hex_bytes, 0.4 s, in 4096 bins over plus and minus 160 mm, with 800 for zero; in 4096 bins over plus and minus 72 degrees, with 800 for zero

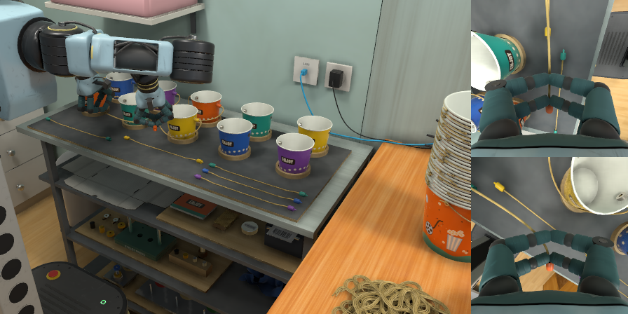R -237 603 1253, 4 97 23, 99 -7 14, 0, tips 19 -4 110, 19 7 111, -19 7 110, -19 -7 110. L -427 606 1351, 17 97 15, -48 22 -85, 0, tips 19 4 110, 19 -7 111, -19 -7 110, -19 7 110. Base. Camera 707, 0 50 87, 100 -1 0

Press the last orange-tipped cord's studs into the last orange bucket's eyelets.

B1242A8187C388DBF3FFF80080080080080080080080080080080080030B7027748997E67EFFFF800800800800800800800800800800800800800800800
